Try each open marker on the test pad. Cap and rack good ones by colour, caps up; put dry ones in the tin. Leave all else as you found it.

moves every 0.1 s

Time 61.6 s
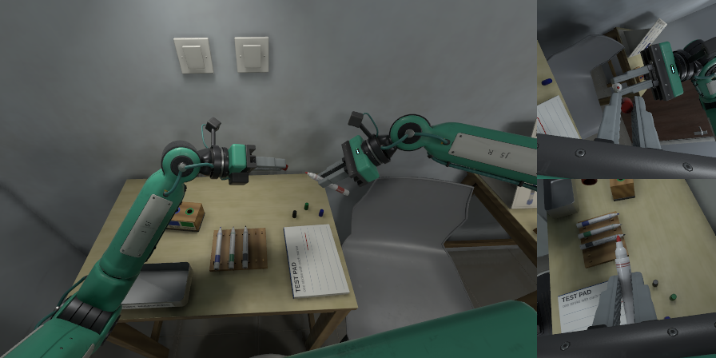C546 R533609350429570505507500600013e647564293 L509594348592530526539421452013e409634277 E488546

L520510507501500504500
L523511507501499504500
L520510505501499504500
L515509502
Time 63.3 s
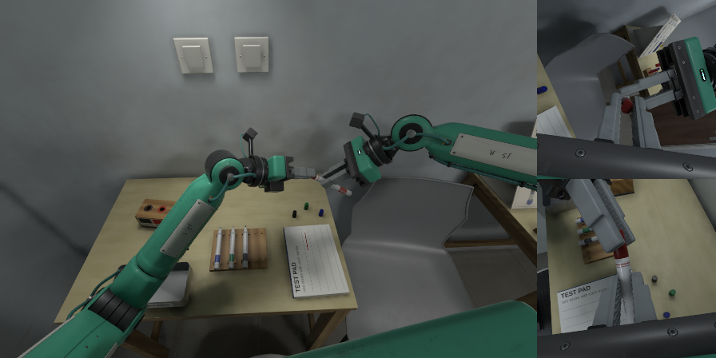C546 R535610350430572505507500600013e647564292 L527605351590535528544425451013e421635280 E489546

L503501498
L499499498
L496497499
L495496499
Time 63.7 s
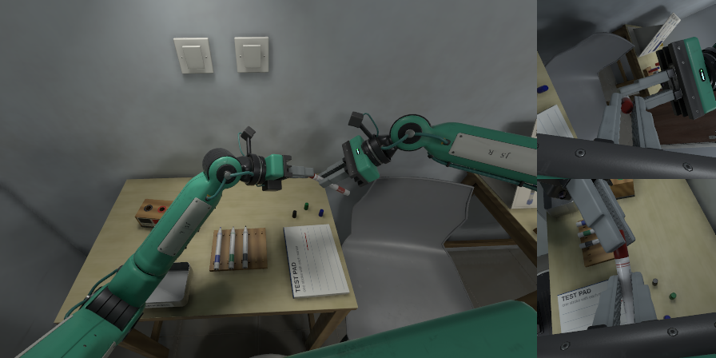C546 R533609350430571505507500600013e647564293 L526604351590535527544425451013e420635281 E489546

L496497499
hold
hold
R500499498500500499520
hold
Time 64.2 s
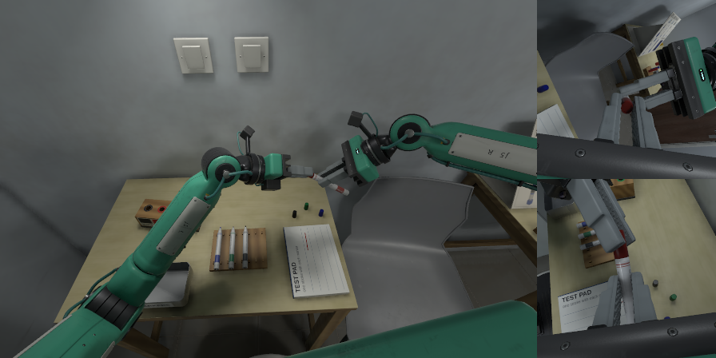C546 R533609349429571505507500600023e646564293 L525604351590535527544425451013e420634281 E489546

hold
R499499499
R503494498500501500500
R512485497499503499500
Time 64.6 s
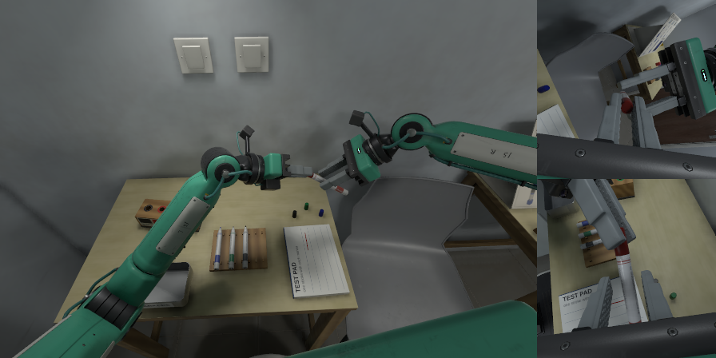C546 R534608349430571505508501600033e647564292 L525604351590535527544425452013e420634281 E489546

R508488495498508498500 L488498499499499502500
R492502494497513497500 L467496501498496506500e481494501
R477515493497517496500e492499515 L450497504498494511500e470489502
R472518494497518496500e487498522 L445502506497493514500
